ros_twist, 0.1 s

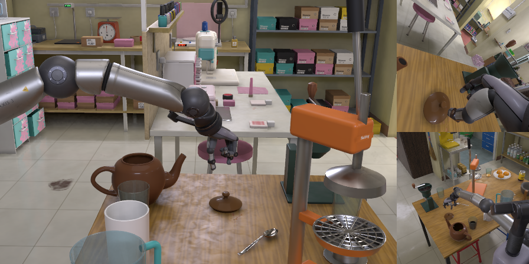R 689 -63 121, 1 1 -100, 86 51 1, 25, tips 12 13 105, 13 65 106, 5 36 62, -8 34 55. Camera 478 -1107 548, 14 94 -31, 99 -14 1

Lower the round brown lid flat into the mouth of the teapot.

twist: {linear: {x: 0.024, y: -0.008, z: -0.114}, angular: {x: -0.04, y: 0.06, z: -0.03}}
gripper: {position: 0.024}
thumb: {thumb_x: 0.000, thumb_y: 0.000, thumb_z: 0.000}
index: {index_x: 0.000, index_y: 0.000, index_z: 0.000}
middle: {middle_x: 0.000, middle_y: 0.000, middle_z: 0.000}
ring: {ring_x: 0.000, ring_y: 0.000, ring_z: 0.000}
